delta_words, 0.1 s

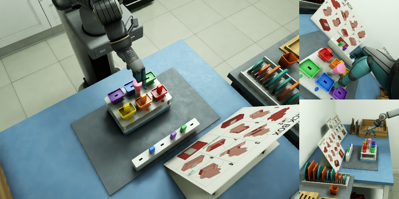R -33 562 408, 0 100 0, 58 0 -81, 59, tips 13 -10 103, 13 86 105, 5 37 65. Base. Camera 785, 1 87 50, 100 -2 0

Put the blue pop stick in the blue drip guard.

R open 2t500499500i500502499m500500497
